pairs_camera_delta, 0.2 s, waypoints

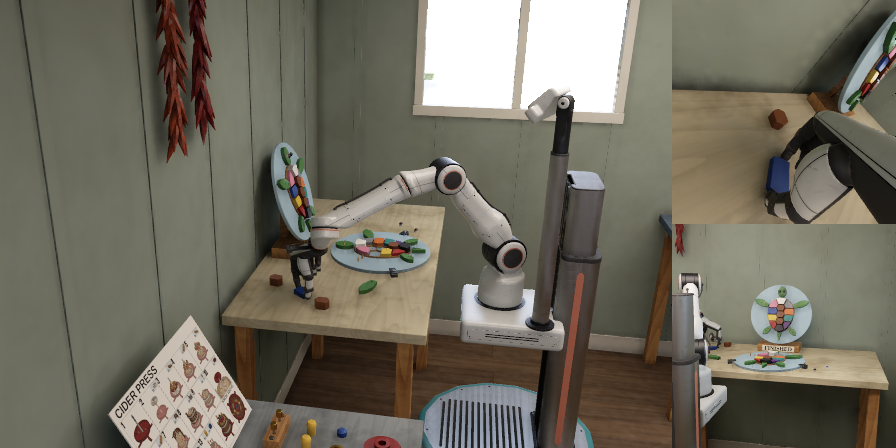R -110 214 2314, 0 94 35, -42 -32 85, 35, tips 21 27 177, 21 106 178, 9 62 105, -14 57 94, -30 55 84. Base. Camera 1032, 1 -94 -35

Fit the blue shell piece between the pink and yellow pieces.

position x=+0 y=-2 z=-1 rotation rx=+0.0 ry=+0.1 rz=+0.2 grip=-17 thumb thumb_x=+1 thumb_y=+17 thumb_z=-3 index index_x=+2 index_y=-18 index_z=-3 middle middle_x=+0 middle_y=+0 middle_z=-5 ring ring_x=+0 ring_y=+0 ring_z=-4 little little_x=+1 little_y=+1 little_z=-5 | base forward=+0 left=+0 turn_left=+0.0
